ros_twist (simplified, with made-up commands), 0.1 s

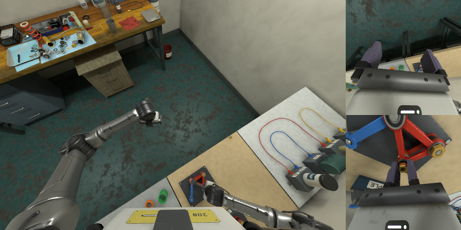R 52 -206 81, 0 0 -100, 95 -30 0, 20. L 432 122 266, 0 0 -100, 0 -100 0, 94. Base. Camera 216 0 928, 37 0 -93, -1 -100 0

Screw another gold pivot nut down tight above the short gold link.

right_twist: {linear: {x: 0.000, y: 0.000, z: 0.000}, angular: {x: 0.00, y: 0.00, z: -2.21}}
right_gripper: {position: 0.012}
left_twist: {linear: {x: 0.000, y: 0.000, z: 0.000}, angular: {x: 0.00, y: 0.00, z: 0.00}}
left_gripper: {position: 0.094}
cmd_vel: {linear: {x: 0.000, y: 0.000}, angular: {z: 0.00}}
